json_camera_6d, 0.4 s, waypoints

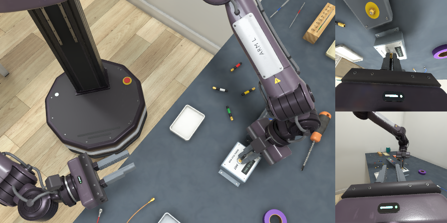R -93 114 684, 89 -42 19, 46 76 -46, 24. L 215 127 830, -43 54 72, 46 82 -34, 8. Camera 869, 0 -40 -92
{"right": {"position": [-0.093, 0.114, 0.684], "rotation": [-0.053, -0.493, -0.868, 0.457, 0.761, -0.460], "gripper": 0.024}, "left": {"position": [0.215, 0.127, 0.830], "rotation": [0.778, -0.188, 0.599, 0.462, 0.818, -0.342], "gripper": 0.008}}

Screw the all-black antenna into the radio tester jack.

{"right": {"position": [-0.093, 0.114, 0.684], "rotation": [-0.054, -0.495, -0.867, 0.456, 0.760, -0.462], "gripper": 0.024}, "left": {"position": [0.214, 0.126, 0.828], "rotation": [0.767, -0.206, 0.608, 0.485, 0.806, -0.339], "gripper": 0.017}}
